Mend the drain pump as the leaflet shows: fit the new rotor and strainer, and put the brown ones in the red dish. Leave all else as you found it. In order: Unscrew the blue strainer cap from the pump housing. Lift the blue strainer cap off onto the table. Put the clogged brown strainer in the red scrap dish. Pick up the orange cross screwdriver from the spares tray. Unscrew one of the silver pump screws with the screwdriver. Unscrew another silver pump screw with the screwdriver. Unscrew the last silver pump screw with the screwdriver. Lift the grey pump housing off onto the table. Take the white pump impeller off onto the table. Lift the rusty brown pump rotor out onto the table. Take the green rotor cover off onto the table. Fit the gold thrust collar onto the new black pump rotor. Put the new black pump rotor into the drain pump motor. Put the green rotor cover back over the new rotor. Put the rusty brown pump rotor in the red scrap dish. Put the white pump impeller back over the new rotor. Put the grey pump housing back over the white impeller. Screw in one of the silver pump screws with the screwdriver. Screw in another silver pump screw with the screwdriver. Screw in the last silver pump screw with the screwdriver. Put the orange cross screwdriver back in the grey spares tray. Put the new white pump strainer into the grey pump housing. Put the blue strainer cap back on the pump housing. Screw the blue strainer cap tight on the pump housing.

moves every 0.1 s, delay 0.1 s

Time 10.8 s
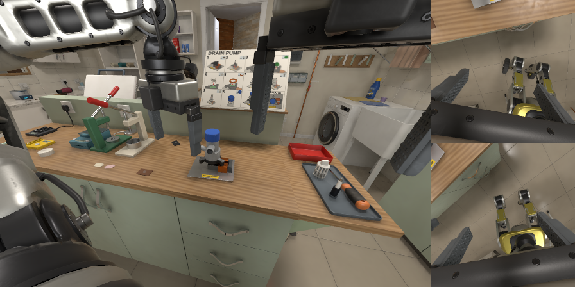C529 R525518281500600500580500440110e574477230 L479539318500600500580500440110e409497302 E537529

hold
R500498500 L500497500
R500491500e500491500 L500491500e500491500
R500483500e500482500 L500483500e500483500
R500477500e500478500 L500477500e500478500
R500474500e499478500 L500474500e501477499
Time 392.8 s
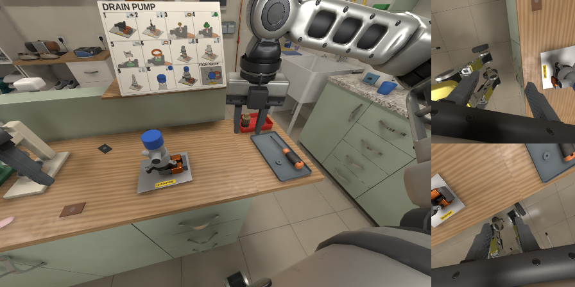C544 R519557319500600500600500494040e590516312 L434548267500600500517500599077e377514229 E480544

hold
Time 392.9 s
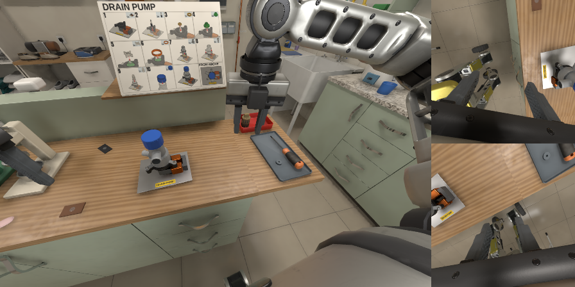C544 R519557319500600500600500494040e590516312 L434548267500600500517500599077e377514229 E480544

done
